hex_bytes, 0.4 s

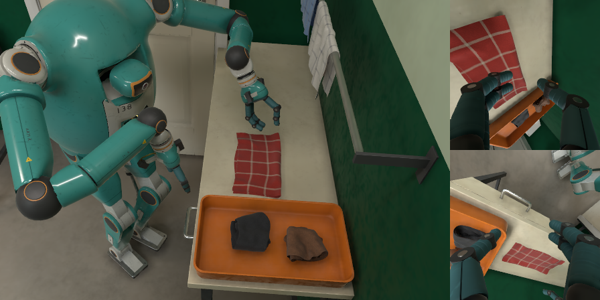R -94 869 713, 24 97 7, -47 6 88, 80, tips 0 -49 146, 12 47 147, -12 48 147. L 176 840 923, 48 81 -34, 76 -57 -31, 40, tips 0 29 145, 12 -28 146, -12 -28 147. Base. Camera 1760, 3 72 69, 100 -4 0

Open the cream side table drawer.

8008008008008008005D28008008008008008008008008007FF809806800800800AEC80080080080080080080080080084BAE463B
